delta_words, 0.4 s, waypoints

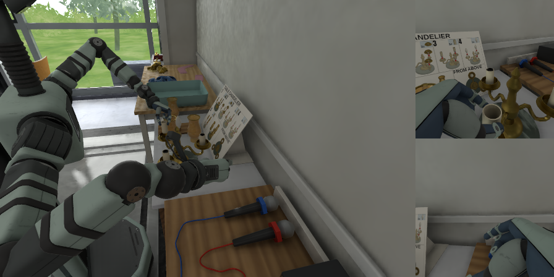R 24 360 423, 0 57 82, 100 -1 0, 47, tips 12 -1 104, 12 79 105, 5 37 62, -9 34 55. L -201 465 833, 8 66 -75, -99 1 -10, 14, tips 13 -20 105, 13 -55 106, 5 -38 52, -9 -36 47. Base. Camera 648, 1 55 83, 100 -1 0

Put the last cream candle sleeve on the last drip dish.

R away 1 open 1t500499500i500500500m500500500r500500499 L down 31 tipaway 0 close 14t500491498i501509498m500500500r500500500 B500500500
